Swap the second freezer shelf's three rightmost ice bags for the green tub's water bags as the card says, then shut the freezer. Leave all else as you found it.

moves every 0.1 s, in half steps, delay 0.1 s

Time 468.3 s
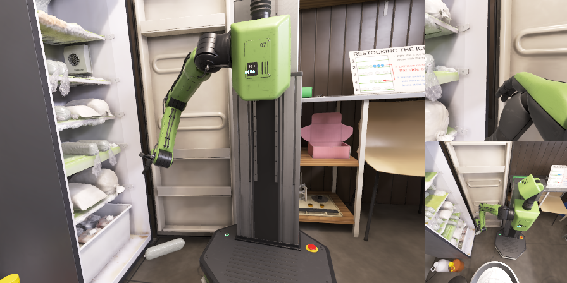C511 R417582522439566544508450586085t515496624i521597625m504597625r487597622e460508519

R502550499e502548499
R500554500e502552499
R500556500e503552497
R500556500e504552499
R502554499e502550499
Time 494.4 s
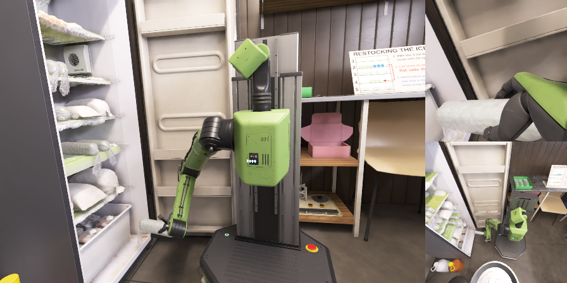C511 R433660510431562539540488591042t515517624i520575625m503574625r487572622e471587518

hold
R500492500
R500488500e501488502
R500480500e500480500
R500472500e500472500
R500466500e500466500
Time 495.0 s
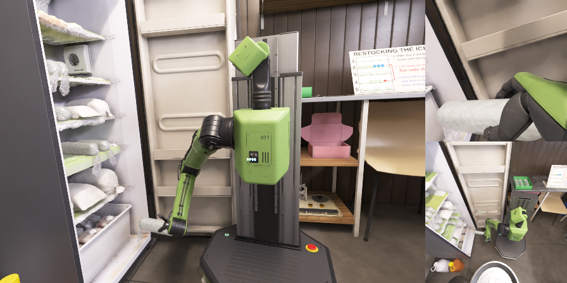C511 R433657510431562539540488591042t515517624i520575625m503574625r487572622e471584518

R500460500e499460502
R500452500e499456502
R500446500e497450503
R498440501e497446505
R498444501e497448503
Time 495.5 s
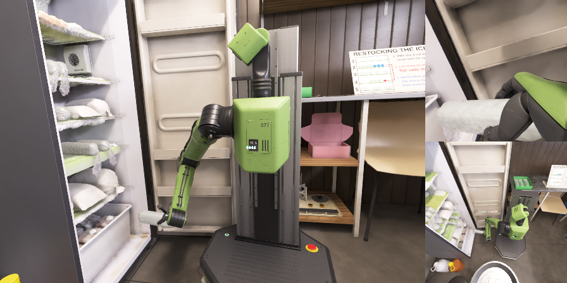C511 R433643510431561538540488591042t515517624i520575625m503574625r487572622e471573518

R498446501e499450502
R500448500e499450502
R500446500e499450502
R500448500e499450502
R500446500e499450502
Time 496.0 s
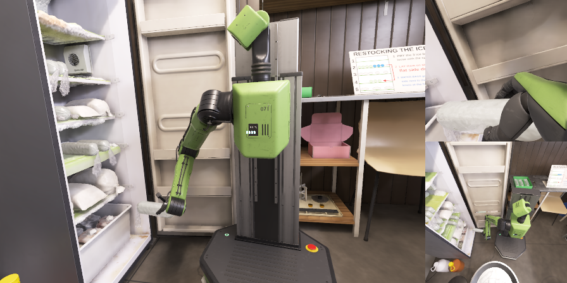C511 R433631510431561538540488591042t515517624i520575625m503574625r487572622e471560518

R500448500e499450502
R498446501e499450502
R498448501e499450502
R498446501e499450502
R500450500e499452502
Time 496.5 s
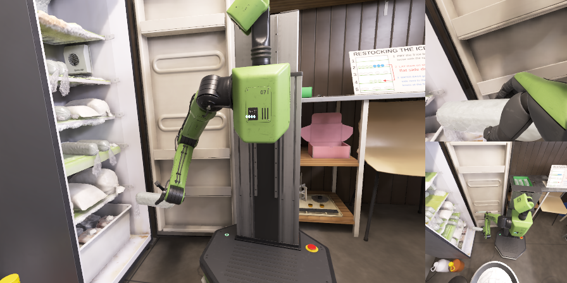C511 R433620510431561538539488591042t515517624i520575625m503574625r487572622e471548518

R500450500e499452502
R500448500e499450502
R500446500e499450502
R500446500e499450502
R500446500e499450502
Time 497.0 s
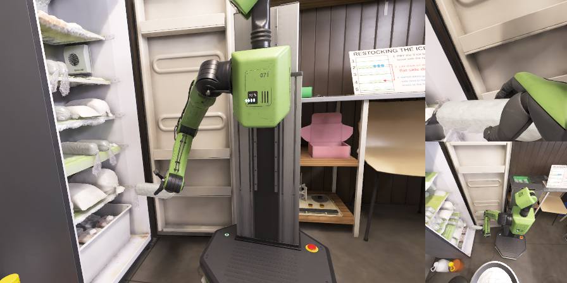C511 R433607510431561538540488591042t515517624i520575625m503574625r487572622e471535518

R498448501e499450502
R498448501e499450502
R500448500e499450502
R500448500e499450502
R500448500e499450502
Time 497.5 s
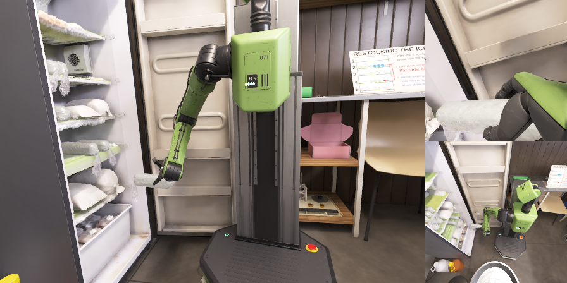C511 R433595510431561538540488591042t515517624i520575625m503574625r487572622e471523518

R500450500e499452502
R500448500e499452502
R500446500t503538487m502489497e499450502
R500448500e499450502
R500448500e499450502
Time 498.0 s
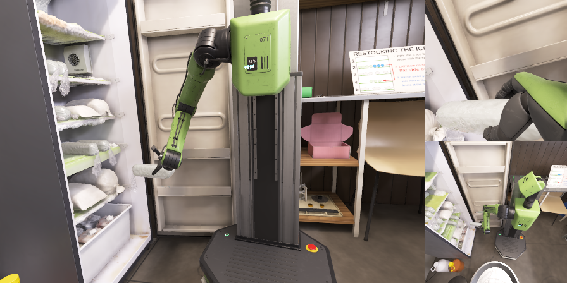C511 R433581510431561538540488591042t515517624i520574625m504574625r487572622e471510518

R500448500e499450502
R500446500e499450502
R498450501e498452501
R498456501e500454500
R500464500e501460498
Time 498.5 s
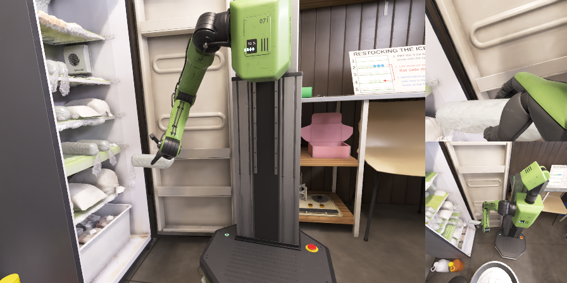C511 R433570510431561538540488591042t515517624i521574625m504574625r487572622e471498518

R502472499e502470499
R502478499e501480502
Re500490500
R500492500
hold
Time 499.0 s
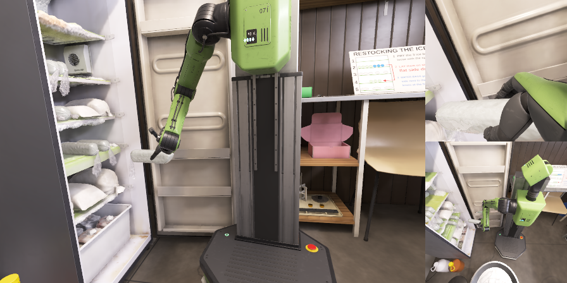C511 R433567510431562539540488591042t515517624i521574625m504574625r487572622e471494518

hold
hold
R482486487497494503500
R463476473495488506500
R450470465493482506500
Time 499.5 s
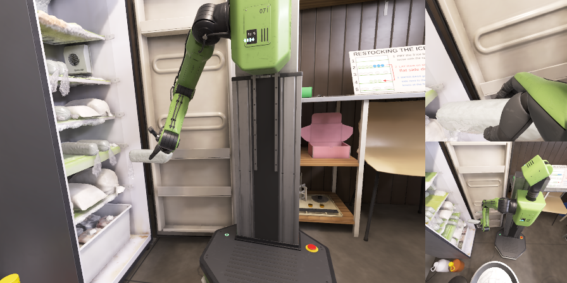C511 R429565508429561534536490593042t515517624i521574625m504574625r487572622e468493518

R450470465495482504500
R448468465497480503500
R446468466499478502500
R446468466499478502500
R446470466501478502500
